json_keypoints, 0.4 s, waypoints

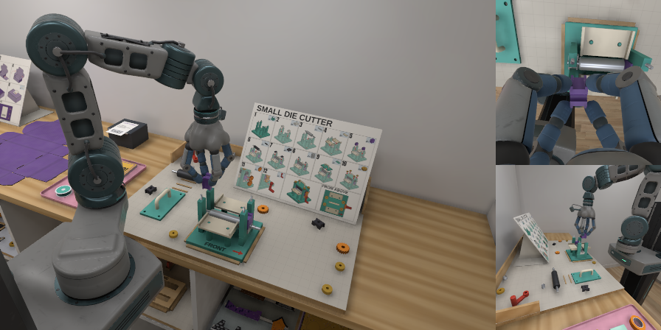R 385 -83 211, 0 -1 -100, -62 -78 1, 31, tips 0 -25 157, 26 0 157, 0 26 157, -25 0 157. Base. Camera -269 -471 711, 78 33 -52, 41 -91 5
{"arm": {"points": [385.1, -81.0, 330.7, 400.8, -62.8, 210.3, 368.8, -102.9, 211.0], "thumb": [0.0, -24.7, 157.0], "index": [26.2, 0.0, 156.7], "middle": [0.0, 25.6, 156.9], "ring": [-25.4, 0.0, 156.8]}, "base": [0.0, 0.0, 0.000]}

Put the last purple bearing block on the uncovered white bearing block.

{"arm": {"points": [387.3, -71.3, 302.8, 399.2, -58.4, 182.7, 375.0, -86.0, 182.9], "thumb": [0.0, -19.7, 155.0], "index": [17.0, 0.0, 153.3], "middle": [0.0, 16.2, 153.4], "ring": [-16.2, 0.0, 153.3]}}
